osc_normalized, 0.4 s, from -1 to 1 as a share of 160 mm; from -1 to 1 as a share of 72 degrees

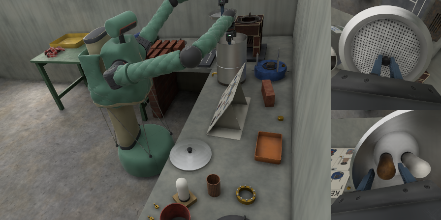R 760 176 282, 0 0 -100, -10 100 0, 66. L 686 520 413, 0 0 -100, 0 100 0, 21. Camera 884 -1464 1002, -31 75 -58, 95 27 -17

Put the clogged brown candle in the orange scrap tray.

[-0.002, -0.002, -0.083, -0.001, 0.001, -0.004, -0.19, 0.000, 0.000, 0.000, 0.000, 0.000, 0.000, 1.00]
